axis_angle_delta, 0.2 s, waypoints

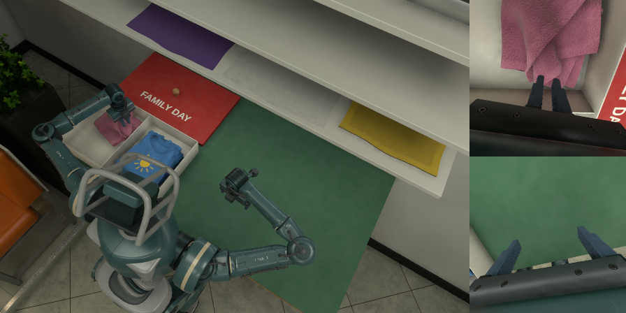R 343 -173 179, 9 3 -100, -8 -100 -3, 101. L 422 455 84, 0 0 -100, 98 -21 0, 15. Base. Camera -132 -388 1420, 44 22 -87, 53 -85 5

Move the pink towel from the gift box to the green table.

right position: 0.0 0.0 0.0
left position: 1.1 0.7 0.5; rotation: 0.00 0.00 -1.00 8.8; gripper: 2.1
base: 0.0 0.0 0.0
